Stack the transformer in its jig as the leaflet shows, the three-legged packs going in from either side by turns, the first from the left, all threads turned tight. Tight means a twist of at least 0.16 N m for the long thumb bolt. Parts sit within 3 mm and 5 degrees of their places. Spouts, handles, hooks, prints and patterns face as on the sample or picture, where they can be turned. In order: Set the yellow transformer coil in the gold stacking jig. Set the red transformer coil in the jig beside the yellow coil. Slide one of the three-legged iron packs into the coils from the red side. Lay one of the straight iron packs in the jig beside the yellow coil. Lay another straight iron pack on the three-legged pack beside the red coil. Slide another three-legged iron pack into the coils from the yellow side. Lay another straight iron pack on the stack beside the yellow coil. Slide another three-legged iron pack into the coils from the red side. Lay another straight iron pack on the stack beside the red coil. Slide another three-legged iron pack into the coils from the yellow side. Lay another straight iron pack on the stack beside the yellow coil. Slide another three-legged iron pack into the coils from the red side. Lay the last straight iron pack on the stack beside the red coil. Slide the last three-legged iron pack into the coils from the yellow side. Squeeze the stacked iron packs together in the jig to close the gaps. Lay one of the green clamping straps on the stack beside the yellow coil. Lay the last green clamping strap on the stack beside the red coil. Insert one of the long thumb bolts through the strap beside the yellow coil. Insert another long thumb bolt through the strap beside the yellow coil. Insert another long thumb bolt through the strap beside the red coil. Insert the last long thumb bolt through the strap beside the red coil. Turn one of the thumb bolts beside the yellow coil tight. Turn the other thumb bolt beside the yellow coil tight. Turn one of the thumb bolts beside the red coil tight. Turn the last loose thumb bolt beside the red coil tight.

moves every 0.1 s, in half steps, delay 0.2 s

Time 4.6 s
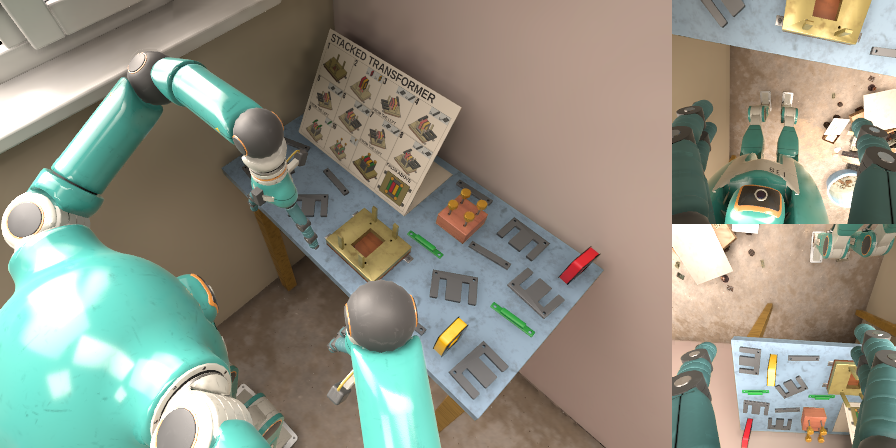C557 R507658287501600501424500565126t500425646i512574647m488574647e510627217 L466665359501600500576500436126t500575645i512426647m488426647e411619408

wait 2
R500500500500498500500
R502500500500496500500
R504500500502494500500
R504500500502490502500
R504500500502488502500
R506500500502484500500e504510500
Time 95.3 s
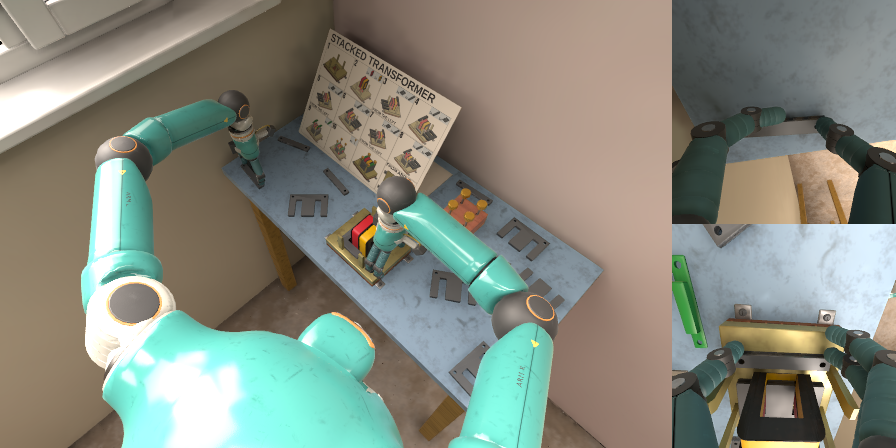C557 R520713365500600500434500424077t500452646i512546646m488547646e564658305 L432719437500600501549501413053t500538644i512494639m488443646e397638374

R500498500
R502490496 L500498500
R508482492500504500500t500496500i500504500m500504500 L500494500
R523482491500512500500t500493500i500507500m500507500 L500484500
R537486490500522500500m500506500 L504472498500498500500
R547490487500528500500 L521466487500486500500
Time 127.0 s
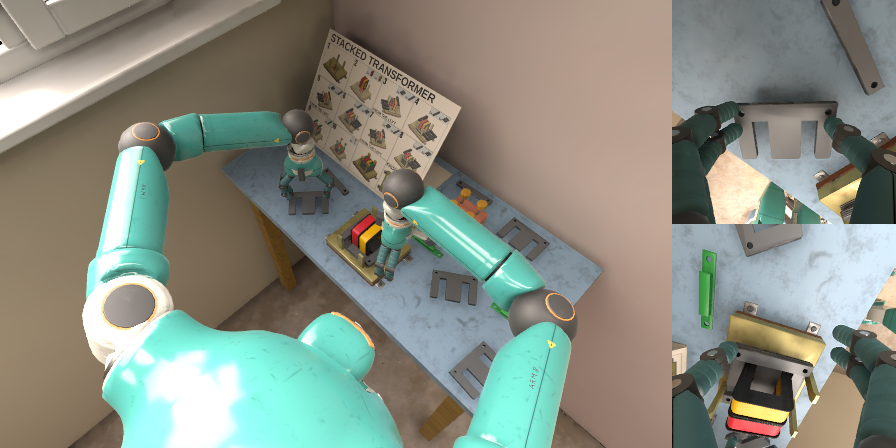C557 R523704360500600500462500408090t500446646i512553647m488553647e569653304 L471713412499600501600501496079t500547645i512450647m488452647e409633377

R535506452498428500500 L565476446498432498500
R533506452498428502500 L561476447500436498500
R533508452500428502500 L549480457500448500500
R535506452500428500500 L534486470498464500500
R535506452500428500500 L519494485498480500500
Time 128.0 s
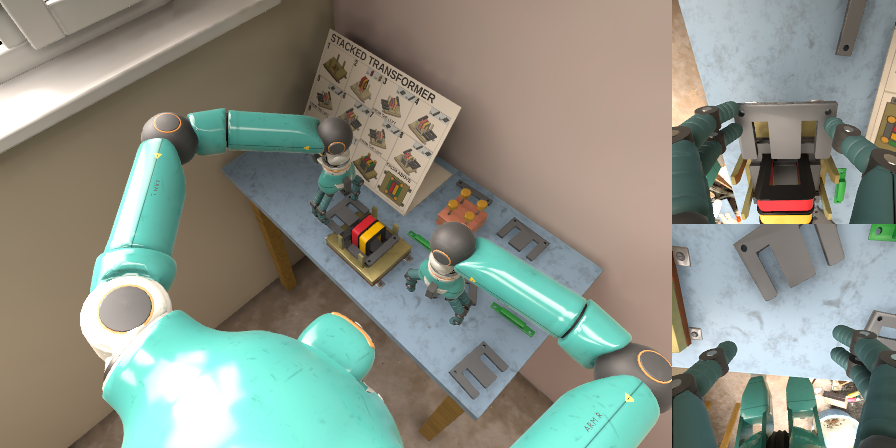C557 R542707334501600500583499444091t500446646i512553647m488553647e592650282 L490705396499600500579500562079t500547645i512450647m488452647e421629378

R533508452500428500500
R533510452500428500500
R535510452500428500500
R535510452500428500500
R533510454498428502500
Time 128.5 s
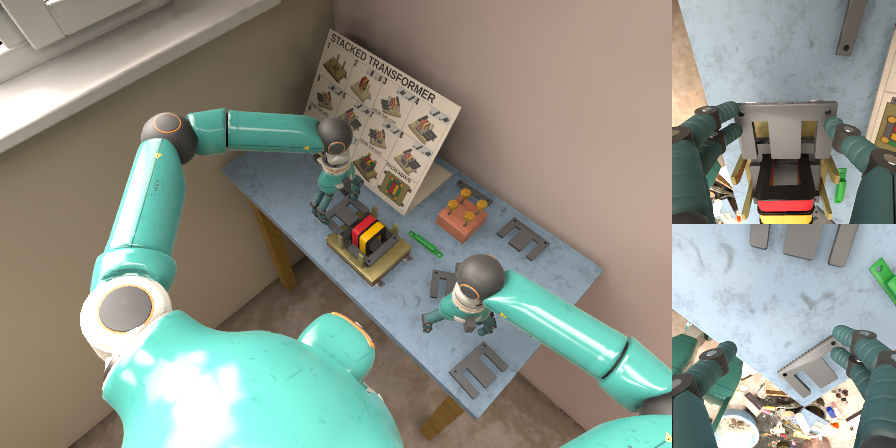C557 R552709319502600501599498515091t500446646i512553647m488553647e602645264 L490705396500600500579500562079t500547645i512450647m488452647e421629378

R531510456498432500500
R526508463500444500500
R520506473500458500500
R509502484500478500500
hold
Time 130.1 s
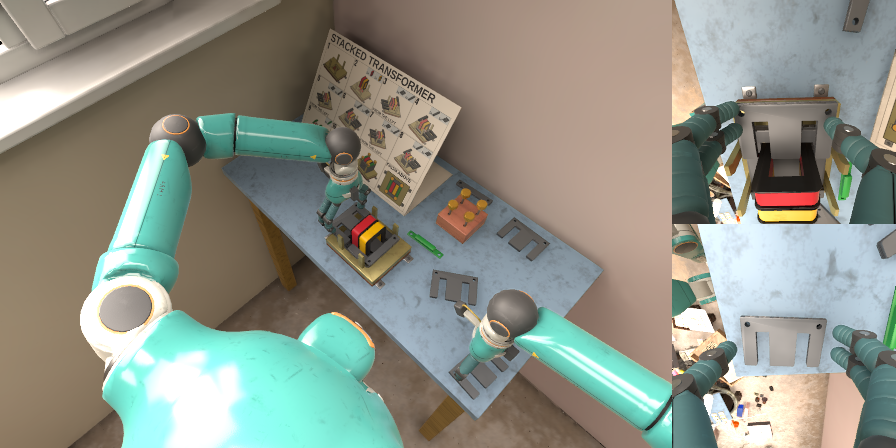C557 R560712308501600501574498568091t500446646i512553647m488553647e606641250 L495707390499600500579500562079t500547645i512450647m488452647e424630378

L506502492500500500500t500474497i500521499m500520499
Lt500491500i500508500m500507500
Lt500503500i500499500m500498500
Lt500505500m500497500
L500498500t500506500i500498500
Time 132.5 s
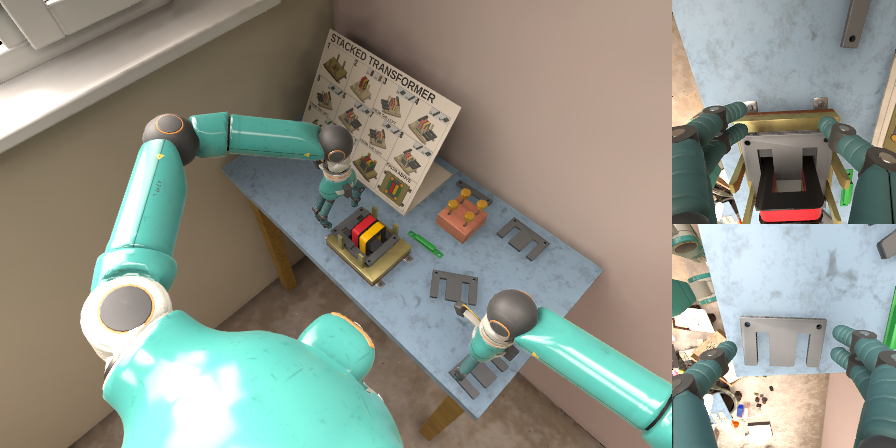C557 R560712308501600501574498568091t500446646i512553647m488553647e606641250 L491709394500600501580499560069t500543646i512457647m488457647e421630379

L515500483
L517500483
L515500485
L511500491
hold
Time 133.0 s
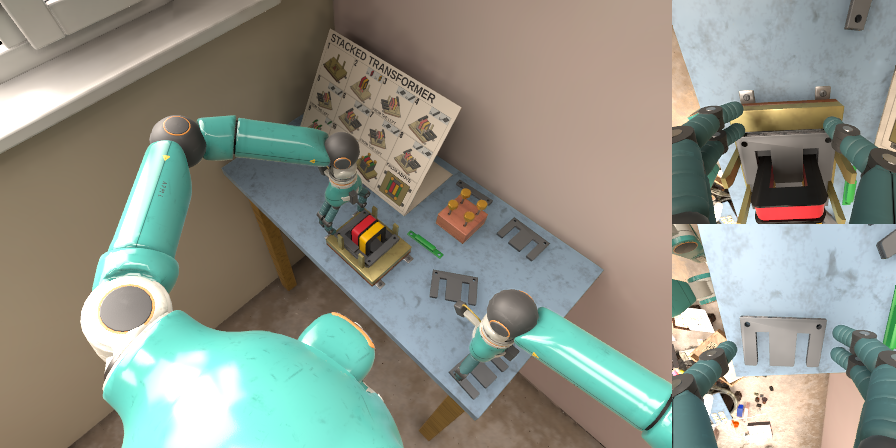C557 R560712308501600501574498568091t500446646i512553647m488553647e606641250 L495710390500600501580499560076t500547646i512454647m488454647e425631379

hold
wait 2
L496490502
L494482508500498500500t500505500i500495500m500496500
L493486518500488500500t500507500i500493500m500493500
L491494526500474500500
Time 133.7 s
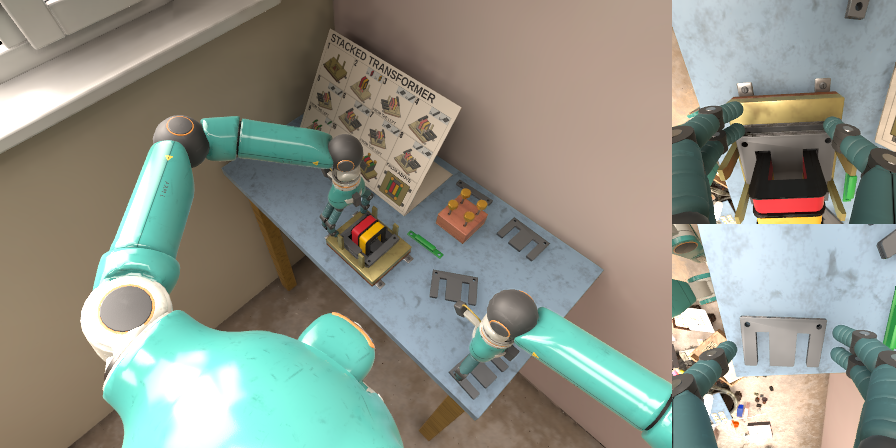C557 R560712308501600501574499568091t500446646i512553647m488553647e606641250 L496709389500600501580499560076t500547646i512454647m488454647e425631379

L488500537500460500500
L485504551500448500500
L485506557500440500500
L485506559500436500500
L485506559500434500500
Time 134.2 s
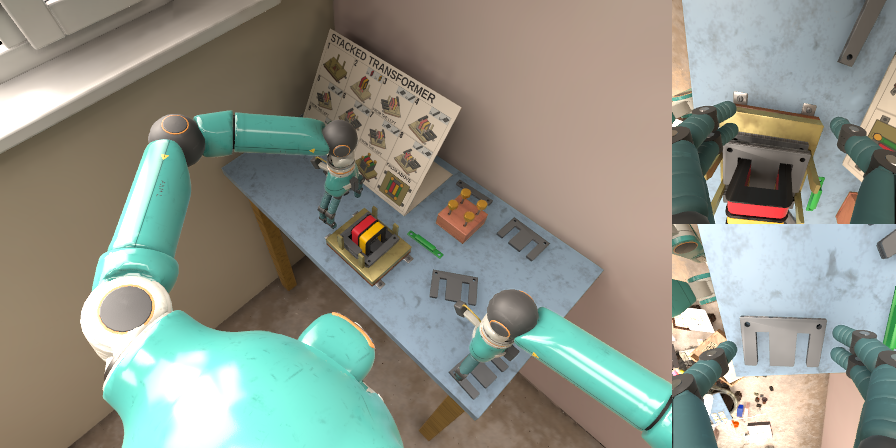C557 R560712308501600501574498568091t500446646i512553647m488553647e606641250 L492708400500600501555499584089t500554646i512447647m488447647e423631379

L485508559500436500500
L485508559500436500500
L485510559500436500500
L485510557500438500500
L485510553500442500500
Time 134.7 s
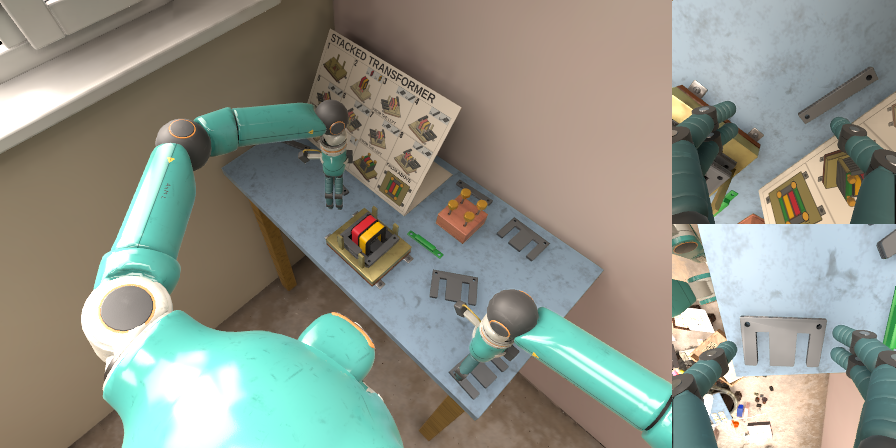C557 R560712308501600501574498568091t500446646i512553647m488553647e606641250 L488710416500600500496500600089t500554646i512447647m488447647e427634379

L490508543500454500500
L492506532500468500500
L495502516500482500500
hold
L500500500502500500500
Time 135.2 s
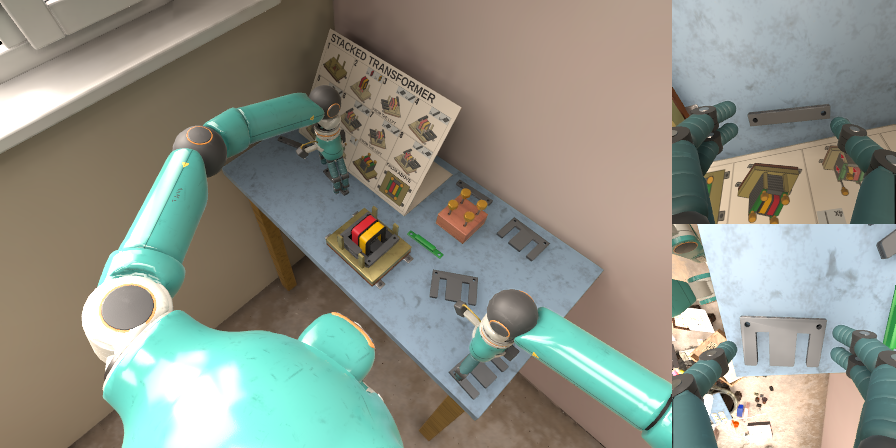C557 R560712308501600501574498568091t500446646i512553647m488553647e606641250 L485712427501600499456501590089t500554646i512447647m488447647e432637378

hold
hold
L500518498
L500536498
L498538498
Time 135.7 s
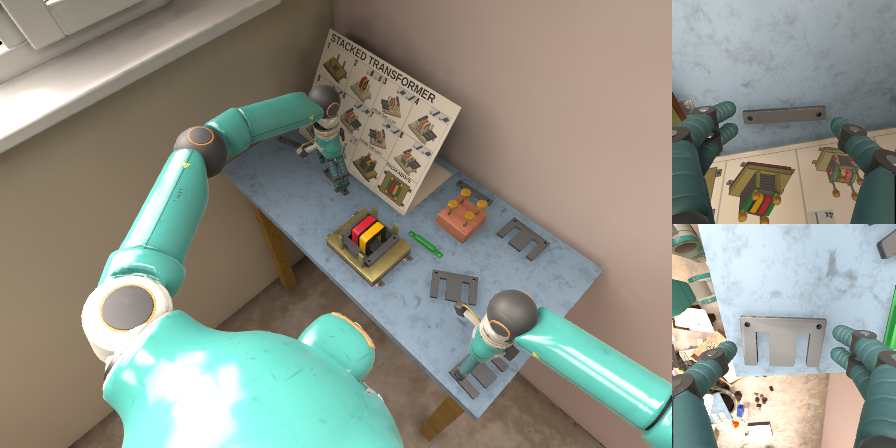C557 R560712308501600501574498568091t500446646i512553647m488553647e606641250 L485712428501600500453501588089t500554646i512447647m488447647e432638378

L500526500
hold
L500506498
Lt500493500i500504500m500503500
Lt500485500i500512500m500511500
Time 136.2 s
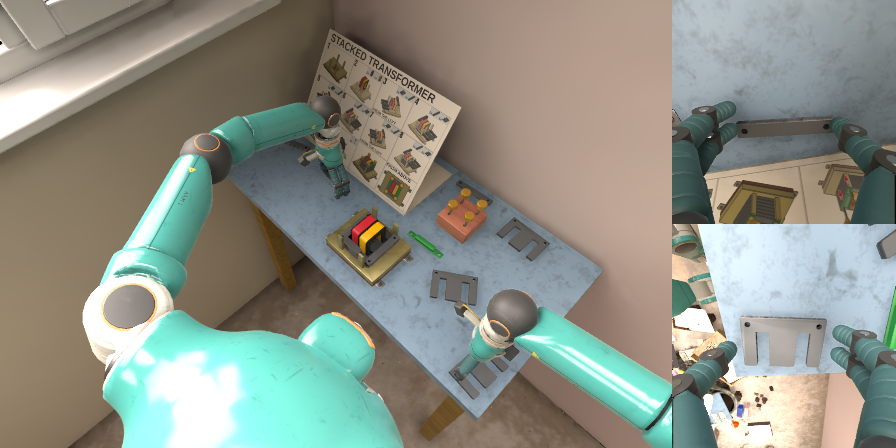C557 R560712308501600501574498568091t500446646i512553647m488553647e606641250 L485719428501600500454501589090t500554646i512447647m488447647e433641378

Lt500486500
Lt500490500i500512500m500512500
Lt500506500i500512500m500499500
Li500512500
Li500512500
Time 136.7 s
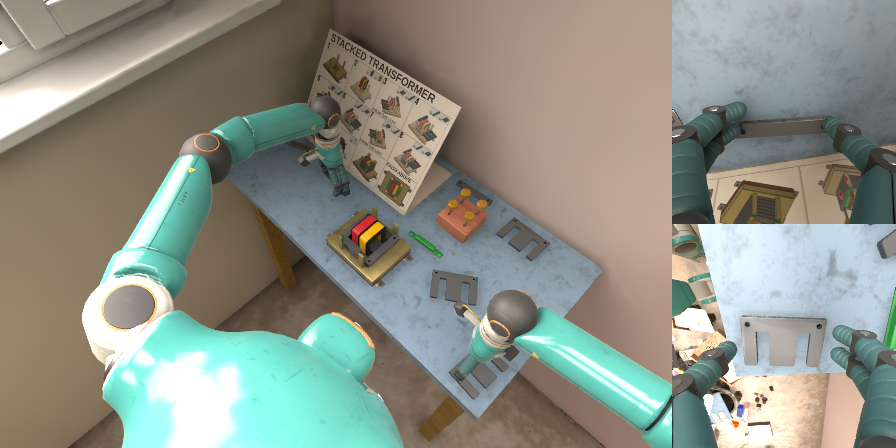C557 R560712308501600501574499568091t500446646i512553647m488553647e606641250 L485719427501600500453500589074t500546646i512460647m488450647e433641378

Li500512500
Lt500494500i500504499m500504500
Lt500478498i500511497m500516500
Lt500465493i500518493m500527497
L500502500t500462491i500521492m500531496
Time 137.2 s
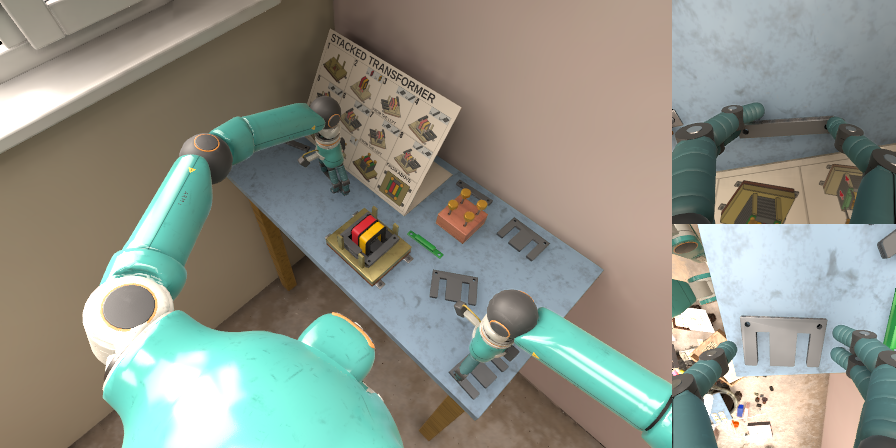C557 R560712308501600501574499568091t500446646i512553647m488553647e606641250 L485719427501600500453500589069t500548646i512475646m488451647e433641378

Lt500465491i500515494
Li500506498
Lt500471492
Li500499501
hold
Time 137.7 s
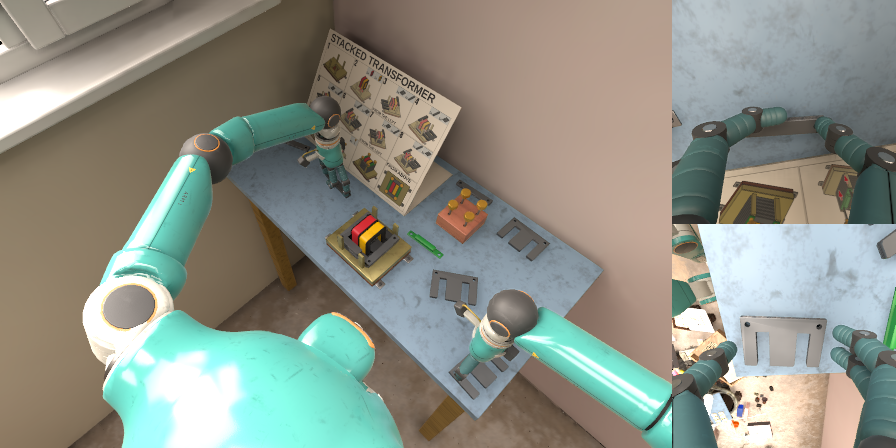C557 R560712308501600501574498568091t500446646i512553647m488553647e606641250 L485719428501600500453500589052t500538645i512495639m488442646e433641378

L500500500
L500498500
L500494500
L500482500
L500468498500504500500
L507464482500522500500
L514466463500544500500
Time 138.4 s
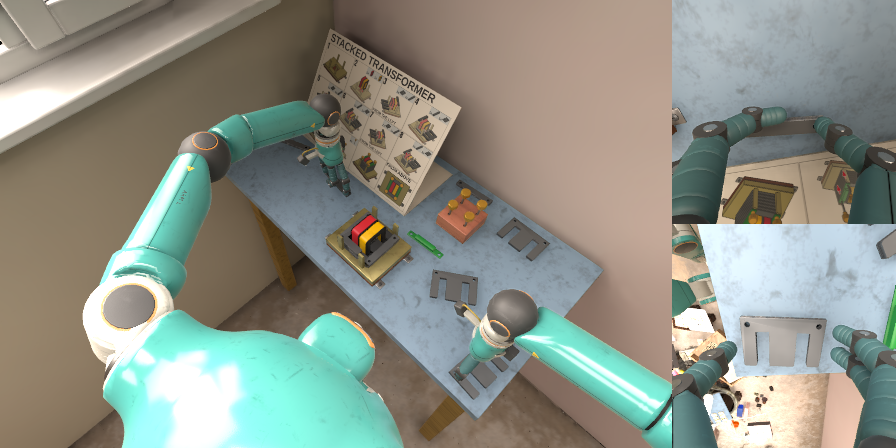C557 R560712308501600501574498568091t500446646i512553647m488553647e606641250 L485716427500600500455501589053t500538645i512494640m488442646e432639378

L519472447498560500500e480470503
L522476439498568500500
L524480437500572500500
L524480437500574500500
L524478435498574500500
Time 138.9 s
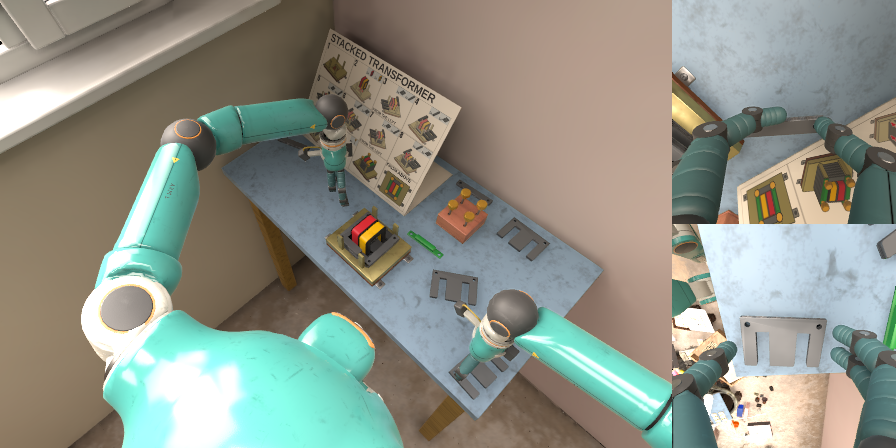C557 R560712308501600501574499568091t500446646i512553647m488553647e606641250 L489709415500600500501500600053t500538645i512494640m488442646e427633379

L522480437498572500500
L522482437500570500500
L521486441500568500500
L519492451498556500500
L514498465498540500500
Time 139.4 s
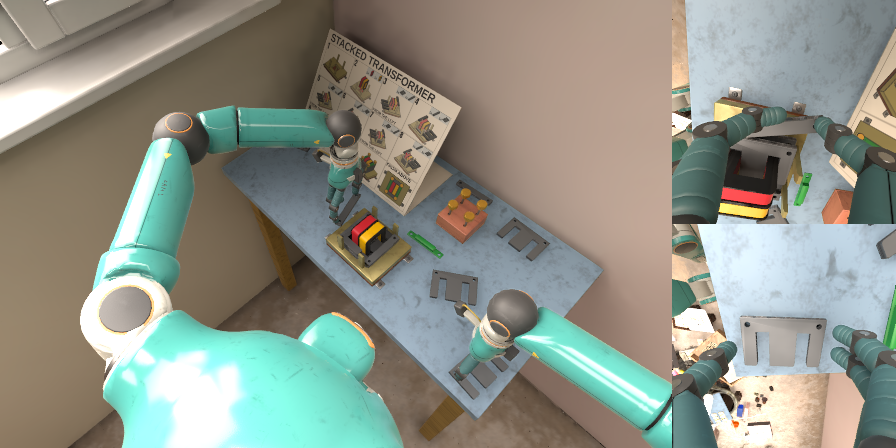C557 R560712308501600501574498568091t500446646i512553647m488553647e606641250 L496703396499600500570500572053t500538645i512494640m488442646e426629379

L507500480500520500500
L502500494500506500500
hold
hold
L502508494498502500500
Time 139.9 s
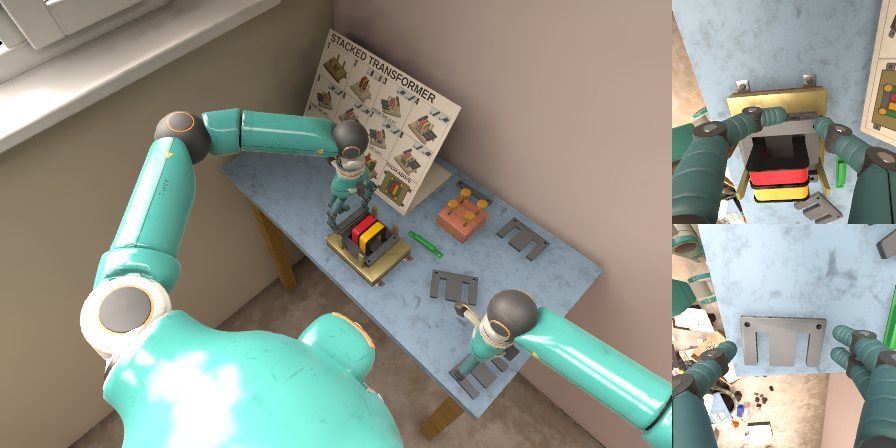C557 R560712308501600501574498568091t500446646i512553647m488553647e606641250 L498703391499600500582500557053t500538645i512494640m488442646e427628379

L507514490498506500500
L508512492498506500500
L508504496500506500500
L506500500
L504498502500500498500
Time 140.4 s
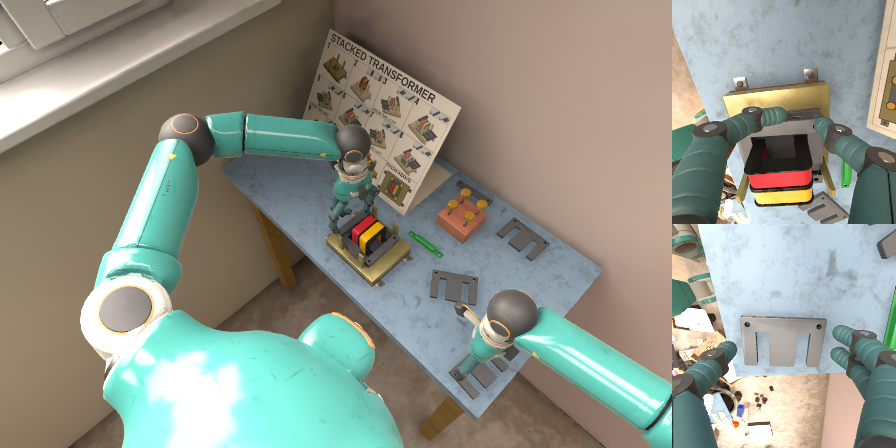C557 R560712308501600501574498568091t500446646i512553647m488553647e606641250 L499705390499600499584501554053t500538645i512494640m488442646e428630379

L504500500500494498500
L502500498500490500500
L500502498500492500500
L498504498m500535499
L494502496t500483497i500489504m500532499
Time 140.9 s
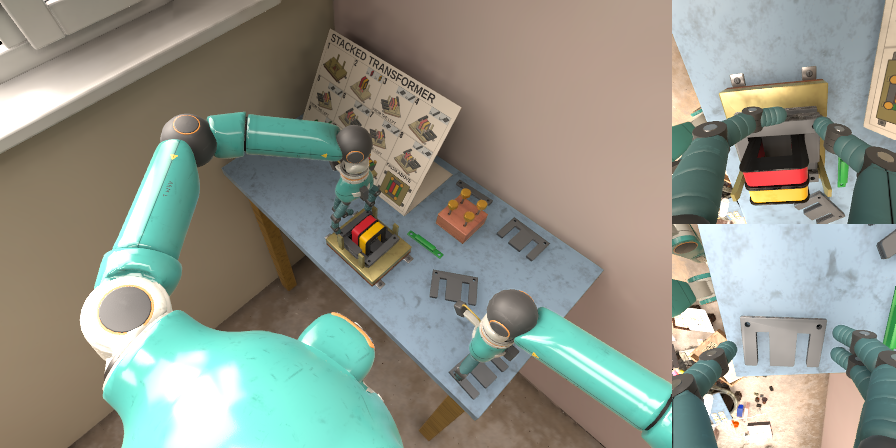C557 R560712308501600501574498568091t500446646i512553647m488553647e606641250 L500705390500600499582501557052t500537645i512494640m488441646e429630378

L490500493t500502501i500469508m500518501
L489500489t500515501i500458507m500507501
L489500489t500516500i500463503m500505500
Lt500515499
L498502498
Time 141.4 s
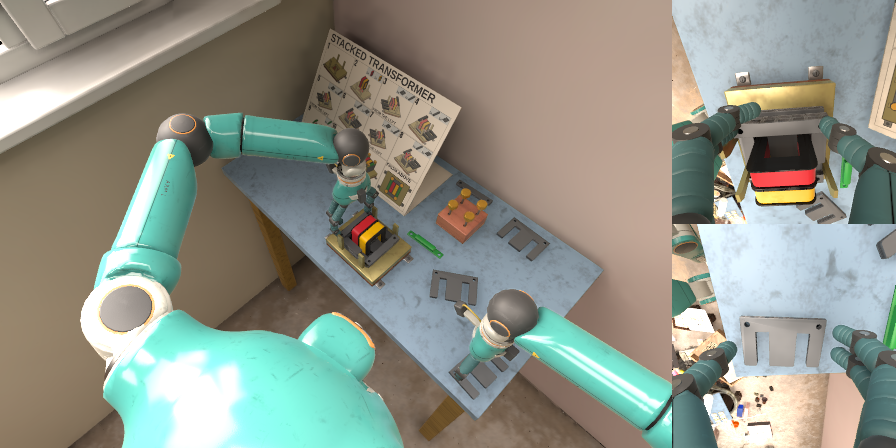C557 R560712308501600501574498568091t500446646i512553647m488553647e606641250 L498706388500600500582500558072t500545646i512463648m488449647e427630379

L500502500t500503500m500499500
hold
Lt500499500
Lt500499500
R500504500 Lt500498500
R502520500
R502536500502500500500
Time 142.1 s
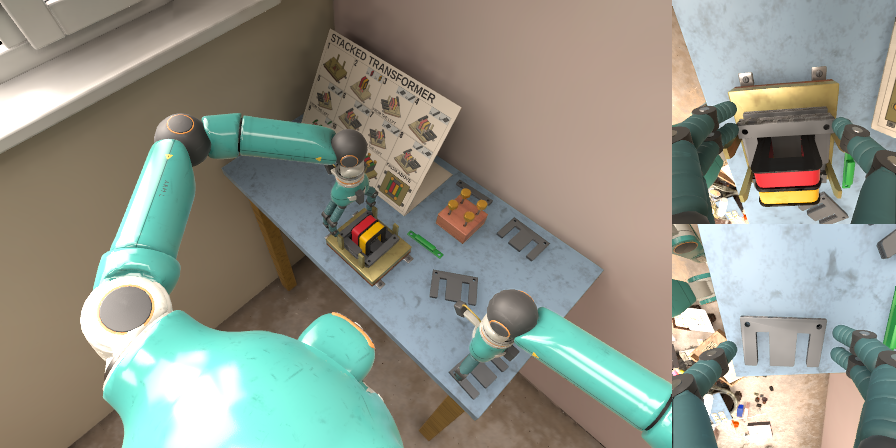C557 R560712308501600501574498568091t500446646i512553647m488553647e606641250 L498706388500600499582500558090t500555645i512448647m488448647e426630379

R502538500
R500528500
R500514502 Lt500498501
hold
hold
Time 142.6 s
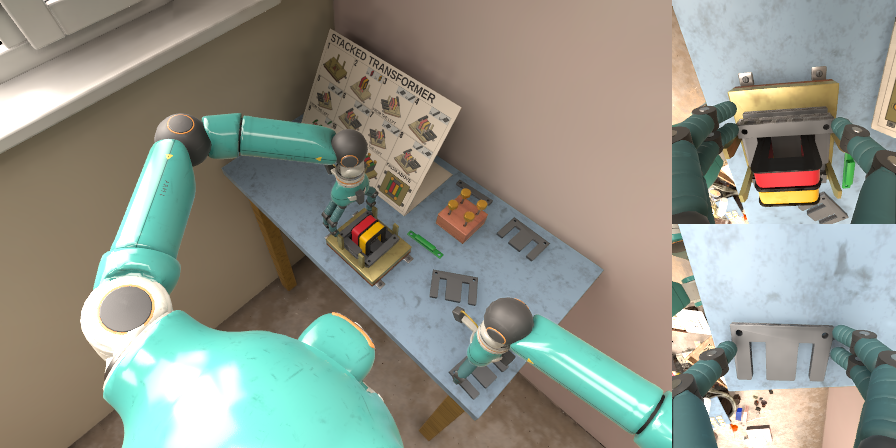C557 R560720308501600502574498568091t500445646i512553647m488553647e605646250 L498706388500600499582500558090t500555645i512448647m488448647e426630379

Rt500505500i500496500m500496500
R500502500500502500500m500495500 Lt500499500
Rt500505500i500495500m500495500
R500502500500500500500i500495500m500495500
Rt500504500i500495500m500494500
Rt500504500i500495500 Lt500499499
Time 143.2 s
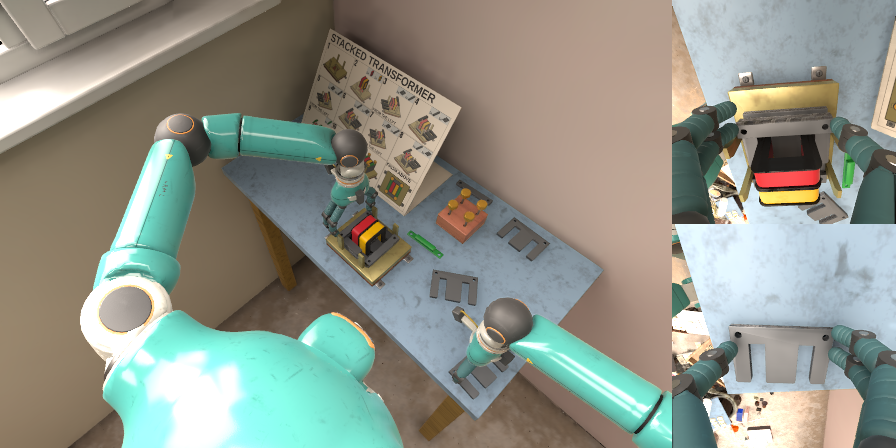C557 R560720308501600502574498567085t500448645i512550646m488549646e605646250 L498706388500600499582500558089t500554646i512448647m488448647e426630379

Rt500499500i500494500m500494500
Ri500494500m500494500
Ri500494500m500494500
Ri500494500m500494500
Ri500500501m500494500
hold
Rt500511500i500495500 Lt500500501
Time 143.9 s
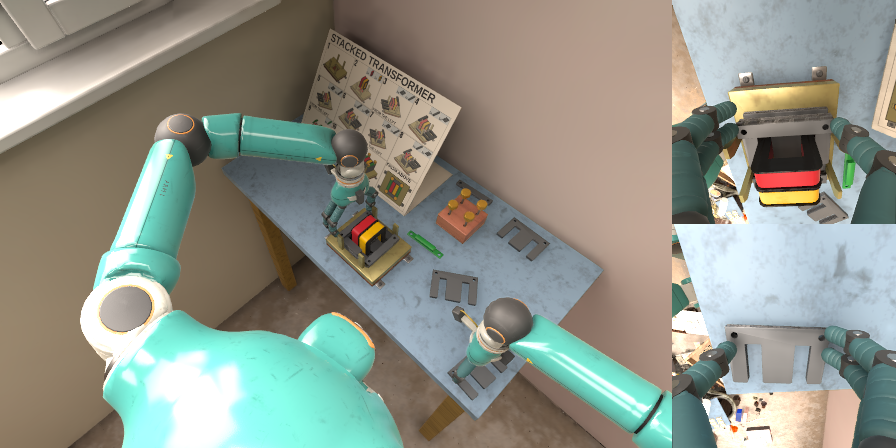C557 R560720308501600502574498567082t500445645i512545646m488543646e605646250 L498706388500600499582500558088t500553645i512448647m488448647e426630379

Rt500525499i500484499m500485499
Rt500537495i500475496m500475496
Rt500541493i500471495m500472495
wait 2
R500502498 L498492502
R500498498 L496484508500498502500
R500486498 L493486516500492500500
R500474502500504500500 L491494526500482500500
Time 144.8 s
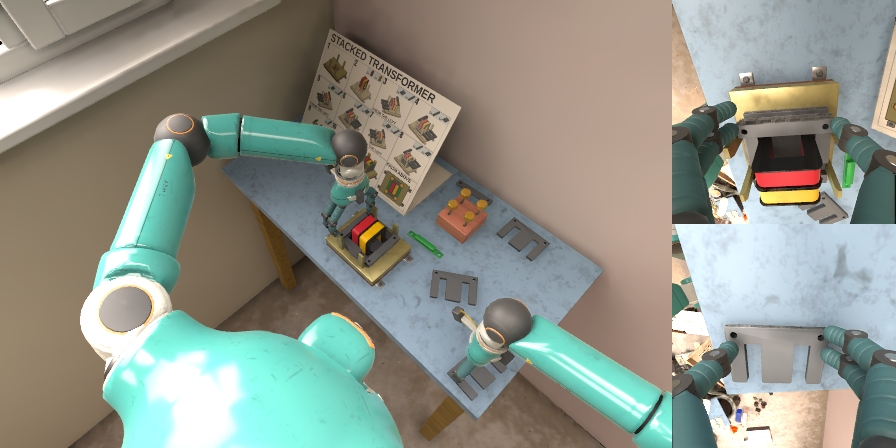C557 R560719308501600502574498567080t500447645i512545647m488543646e605646250 L497705388500600499582500558089t500554646i512448647m488448647e426629379

R493468512500520500500 L484502539500468500500
R485468523498538500500 L479508553500456500500e494498500
R476474533498554500500 L479512559500450500500
R474482539498564500500 L481512559502450500500
R472490538498570500500 L483512547502460500500
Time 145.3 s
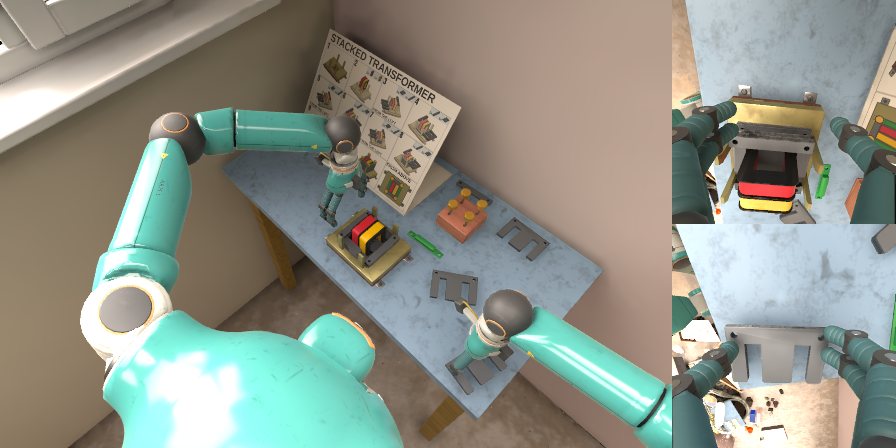C557 R558713311501600501586498551080t500448645i512545647m488544646e605645255 L494704398500600499563501578088t500553646i512448647m488448647e424629379

R472490540500570500500 L488506533500472500500
R472488540500570500500 L493504518500486500500
R472488538500570500500
R472490538500570500500
R472490540498570498500
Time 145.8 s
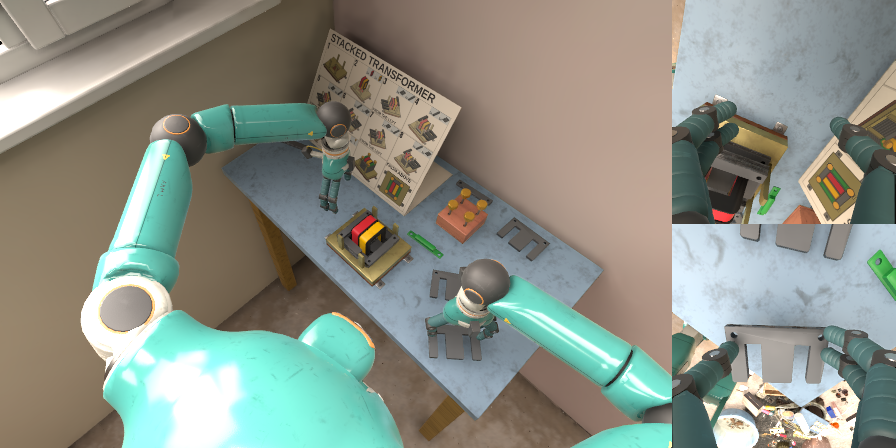C557 R551710321501600500600499495080t500448645i512545647m488544646e601648266 L490706408501600499539500592088t500553646i512448647m488448647e424630379

R470488540498570500500
R470488540500570500500
R472490540500570500500
R474490541500570500500
R472488538500570500500
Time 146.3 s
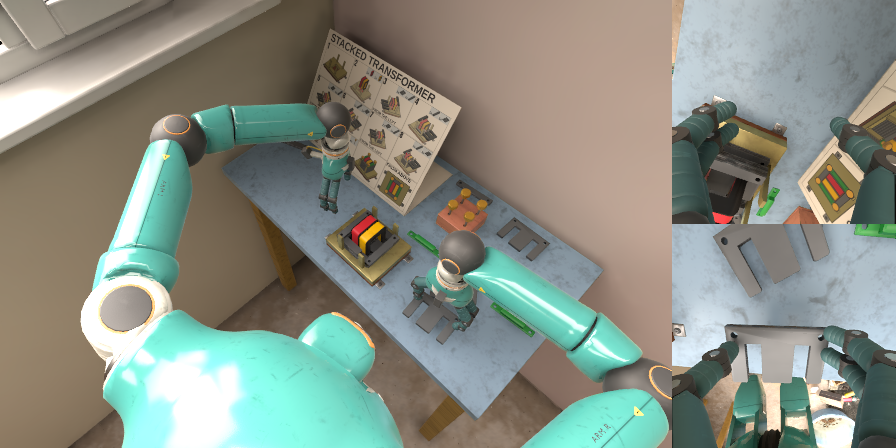C557 R542707333501600499571499429080t500448645i512545647m488544646e592652281 L490706408500600500539500592088t500553646i512448647m488448647e424630379

R472488538500570500500
R472488540500570500500
R472488540500570500500
R472490538500570500500
R472490538500568500500
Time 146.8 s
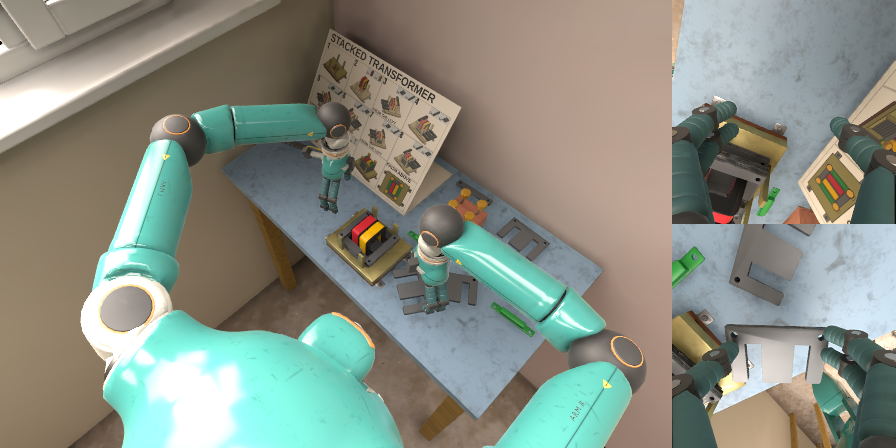C557 R535704344500600499512499401080t500448645i512545647m488544646e584654291 L490706408500600500539500592088t500553646i512448647m488448647e424630379

R474490537500564500500
R476490533502558500500
R480494527502548500500
R485498523500538500500
R485504519500536500500
